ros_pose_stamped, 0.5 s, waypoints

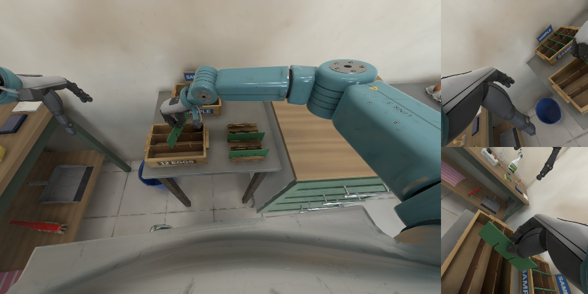R 488 105 78, 8 7 -99, 36 93 10, 0, tips 16 41 124, 21 54 125, 5 54 126. L 451 334 203, 0 0 -100, -100 0 0, 96, tips 15 12 123, 21 -106 124, 4 -106 125. Camera 117 -8 516, 51 -6 -86, -12 -99 0
right_pose: {position: {x: 0.4876, y: 0.1047, z: 0.0783}, orientation: {x: 0.186, y: 0.981, z: 0.043, w: 0.035}}
right_gripper: {position: 0.0000}
right_thumb: {thumb_x: 0.0157, thumb_y: 0.0406, thumb_z: 0.1244}
right_index: {index_x: 0.0213, index_y: 0.0540, index_z: 0.1252}
right_middle: {middle_x: 0.0046, middle_y: 0.0537, middle_z: 0.1256}
left_pose: {position: {x: 0.4511, y: 0.3338, z: 0.2033}, orientation: {x: -0.707, y: 0.707, z: 0.001, w: 0.001}}
left_gripper: {position: 0.0960}
left_thumb: {thumb_x: 0.0152, thumb_y: 0.0120, thumb_z: 0.1231}
left_index: {index_x: 0.0212, index_y: -0.1057, index_z: 0.1242}
left_middle: {middle_x: 0.0041, middle_y: -0.1062, middle_z: 0.1253}

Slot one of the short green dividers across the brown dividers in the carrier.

right_pose: {position: {x: 0.4805, y: 0.1771, z: 0.0662}, orientation: {x: 0.027, y: 0.998, z: 0.043, w: 0.035}}
right_thumb: {thumb_x: 0.0165, thumb_y: 0.0526, thumb_z: 0.1201}
right_index: {index_x: 0.0201, index_y: 0.0472, index_z: 0.1232}
right_middle: {middle_x: 0.0039, middle_y: 0.0501, middle_z: 0.1238}
left_pose: {position: {x: 0.4513, y: 0.3334, z: 0.2025}, orientation: {x: -0.707, y: 0.707, z: 0.000, w: 0.000}}
